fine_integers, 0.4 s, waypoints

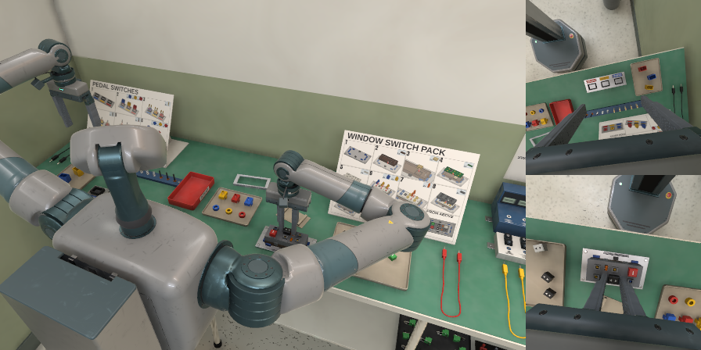R 486 -141 65, 0 0 -100, -6 100 0, 30. L 436 588 301, 0 0 -100, 0 100 0, 128. Base. Camera -295 -442 992, 69 34 -64, 42 -91 -3
48577,-14069,6498,944,-31400,10,3043,43604,58794,30069,0,-31399,27,12800,0,0,0

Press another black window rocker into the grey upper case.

48578,-14040,7011,951,-31392,29,3882,43606,58791,30037,-1,-31407,13,12800,3,0,-1
